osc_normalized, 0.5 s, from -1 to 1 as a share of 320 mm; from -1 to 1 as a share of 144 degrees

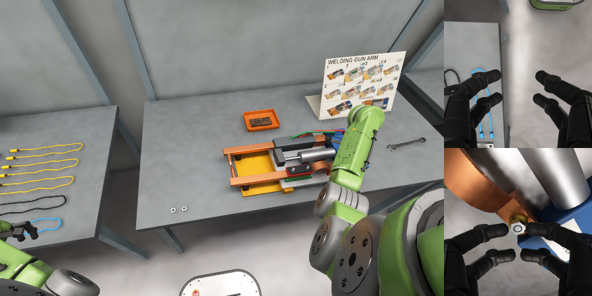R 457 -550 97, -11 -14 -98, 80 -61 0, 19, tips 18 -18 130, 18 17 131, -18 10 128, -18 -11 128. L 304 531 166, 0 0 -100, -100 -1 0, 45, tips 19 31 146, 18 -31 146, -18 -31 147, -18 31 146. Base. Head -9 54. Camera 105 -12 819, 57 -9 -81, -15 -99 0

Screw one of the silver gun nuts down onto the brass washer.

[0.057, 0.000, 0.000, 0.002, 0.002, 0.431, 0.58, 0.000, -0.003, 0.000, 0.000, 0.006, 0.000, 0.000, 0.019, 0.006, 0.000, -0.016, 0.006, 0.000, 0.000, 0.000, 0.000, 0.000, 0.000, 0.28, 0.000, 0.000, 0.000, 0.000, 0.000, 0.000, 0.000, 0.000, 0.000, 0.000, 0.000, 0.000, 0.000, 0.000, 0.000, 0.000, 0.000]
